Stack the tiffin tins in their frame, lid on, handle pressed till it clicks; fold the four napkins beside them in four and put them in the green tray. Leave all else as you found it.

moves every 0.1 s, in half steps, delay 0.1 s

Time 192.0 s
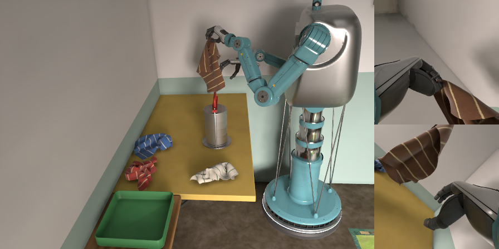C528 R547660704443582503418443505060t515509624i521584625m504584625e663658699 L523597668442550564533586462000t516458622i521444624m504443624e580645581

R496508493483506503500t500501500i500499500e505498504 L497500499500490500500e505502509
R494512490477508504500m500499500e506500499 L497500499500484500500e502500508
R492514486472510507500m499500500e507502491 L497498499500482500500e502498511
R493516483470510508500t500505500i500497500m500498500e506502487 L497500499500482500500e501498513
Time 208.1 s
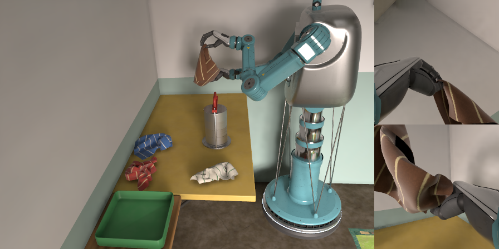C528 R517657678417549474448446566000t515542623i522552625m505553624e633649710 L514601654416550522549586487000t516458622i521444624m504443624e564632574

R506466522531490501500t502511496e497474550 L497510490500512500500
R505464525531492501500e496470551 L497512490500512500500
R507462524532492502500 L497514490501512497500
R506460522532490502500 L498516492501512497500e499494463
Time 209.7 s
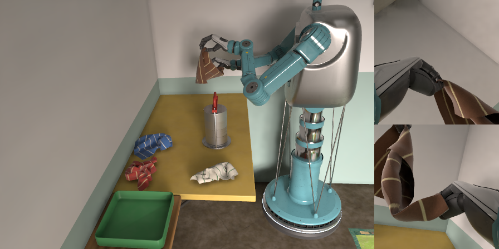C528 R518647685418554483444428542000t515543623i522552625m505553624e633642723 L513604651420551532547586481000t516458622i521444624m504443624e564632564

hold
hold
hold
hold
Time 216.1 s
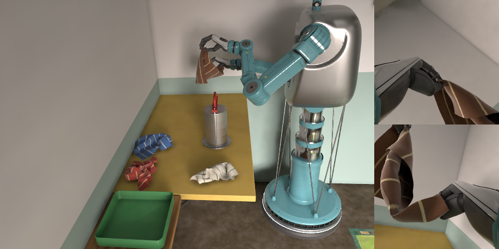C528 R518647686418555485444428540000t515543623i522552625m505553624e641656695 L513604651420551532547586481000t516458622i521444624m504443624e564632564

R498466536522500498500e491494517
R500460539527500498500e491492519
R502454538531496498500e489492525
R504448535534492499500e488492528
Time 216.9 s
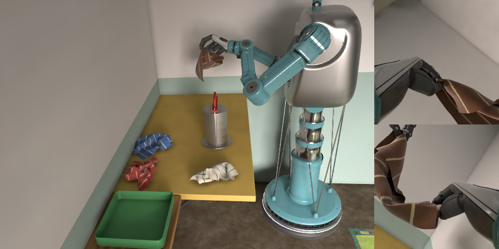C528 R520627700419559502441419503000t515543623i522552625m505553624e637653704 L513604651420551532547586481000t516458622i521444624m504443624e564632564

R511458507523488503500e489492516
R509466504517490501500e491492512
R506480503e494494506
R503492501503498501500e498498501
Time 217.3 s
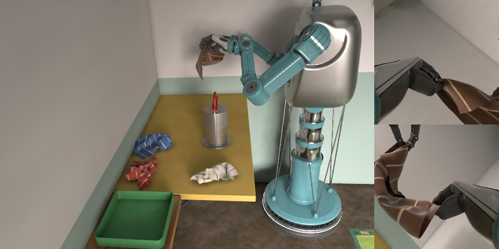C528 R522619702418557504443419486000t515543623i522552625m505553624e635651707 L513604651420551532547586481000t516458622i521444624m504443624e564632564

hold
hold
hold
hold
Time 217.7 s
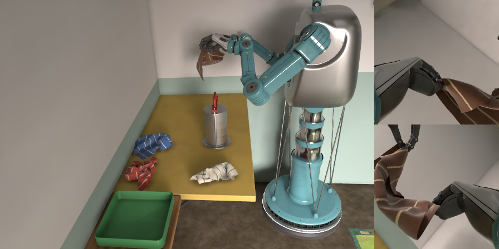C528 R523618702418557504443419486000t515543623i522552625m505553624e635651708 L513604651420551532547586481000t516458622i521444624m504443624e564632564

hold
R501502502
hold
hold
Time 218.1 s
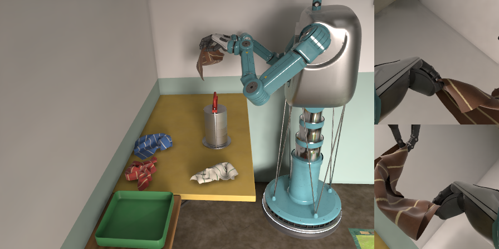C528 R523618702418557504443419486000t515543623i522552625m505553624e635651708 L513604651420551532547586481000t516458622i521444624m504443624e564632564

hold
hold
hold
hold
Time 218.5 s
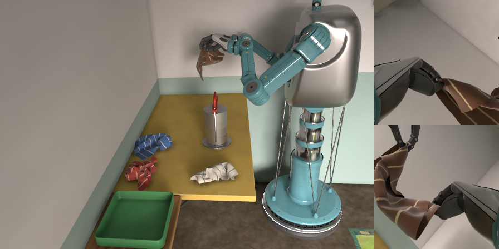C528 R523618702418557504443419486000t515543623i522552625m505553624e635651708 L513604651420551532547586481000t516458622i521444624m504443624e564632564

hold
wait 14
Lt500496499i499504499m500501500
Lt499509502i500492501m500490501
Lt499527503i500476502m500481502
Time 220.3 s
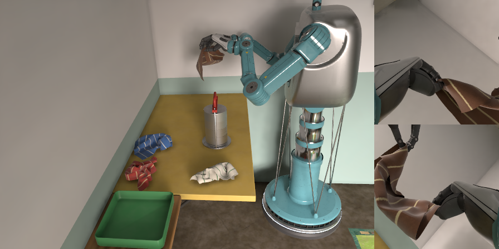C528 R523618702418557504443419486000t515543623i522552625m505553624e635651708 L513604651420551532547586481000t516458622i521444624m504443625e564632564

Lt499535502i500469501m500476501
Lt500529501m500477500
Li500488499m500485499
hold
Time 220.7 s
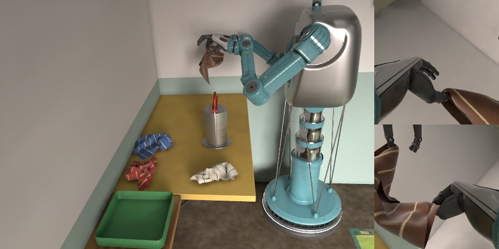C528 R523618702418557504443419486000t515543623i522552625m505553624e635651708 L513604651420551532547586481060t515491625i521414626m504417626e564632564

hold
hold
hold
hold
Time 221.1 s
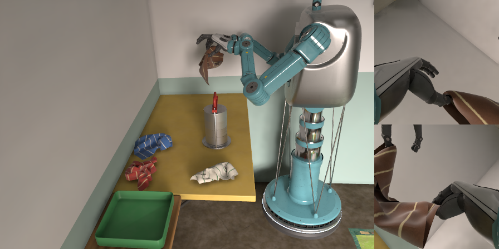C528 R523618702418557504443419486000t515543623i522552625m505553624e635651708 L513604651420551532547586481068t515495625i521412625m504412625e564632564

hold
hold
hold
hold
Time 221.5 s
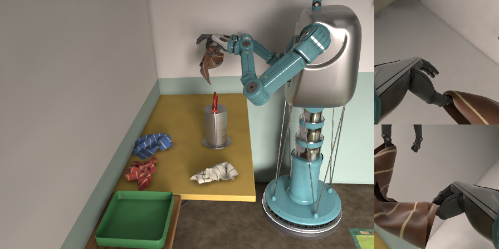C528 R523618702418557504443419486000t515543623i522552625m505553624e635651708 L513604651420551532547586481068t515495625i521412625m504412625e564632564

hold
hold
hold
hold
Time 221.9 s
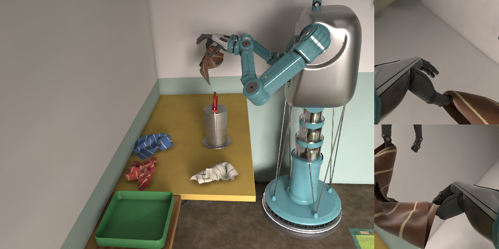C528 R523618702418557504443419486000t515543623i522552625m505553624e635651708 L513604651420551532547586481068t515495625i521412625m504412625e564632564

hold
hold
hold
L503502498
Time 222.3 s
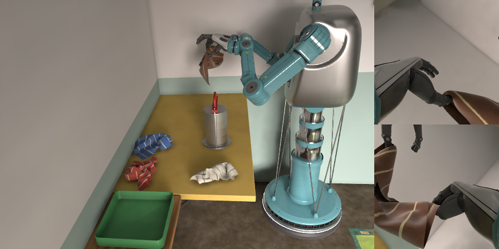C528 R523618702418557504443419486000t515543623i522552625m505553624e635651708 L513604651420551532547586481068t515495625i521412625m504412625e564632564

R498500497 L517508481
R497500495 L532518465
R493498488 L544538460503498498500
R493498483e492498498 L548560467507498496500
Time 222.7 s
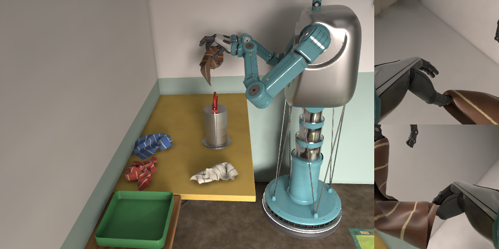C528 R522618701418557504443419486000t515543623i522552625m505553624e635651707 L518607646420551532547586482068t515495625i521412625m504412625e566634560

R492498482e492496502 L539570479515496491500
R491498485e492496502 L527568491523496484500
R492498486e492496502 L517560497528496481500
R494498490e495496503 L512550500530494480500
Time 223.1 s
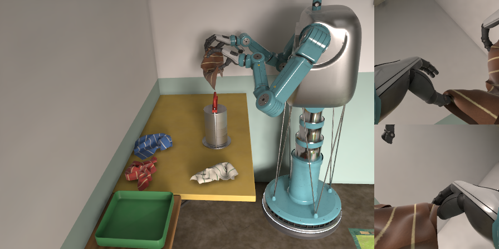C528 R520618698418557504443419486000t515543623i522552625m505553624e633650707 L526621642424553537555583494068t515495625i521412625m504412625e576642554

R497498490e496496505 L509542499530494480500
R498498492e495496508 L507538500529496483500
R496498493 L505536501529496483500
R496498493 L505536501528496481500
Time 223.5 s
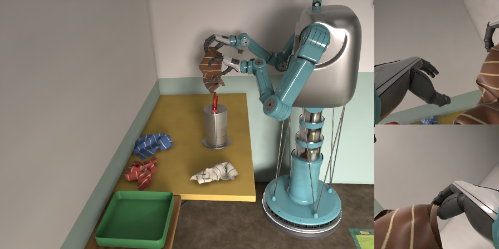C528 R519618696418557504443419486000t515543623i522552625m505553624e632650708 L528631643430554547566574514068t515495625i521412625m504412625e584648555

R498498492 L503534501528494481500
R498498492e497496506 L503532501529494483500
R497498495e495492512 L503530501529496483500
R498498497e497494511 L502530503528496481500
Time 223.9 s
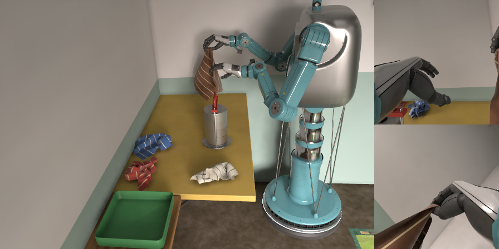C528 R519617694418557504443419486000t515543623i522552625m505553624e631649708 L529638643436552556575559531068t515495625i521412625m504412625e591652556

R499498494 L502530503528496481500
R497498495 L501530502528496481500
R497498495 L502528503529496483500e520508507
R497498495 L502528503529494483500e520506507
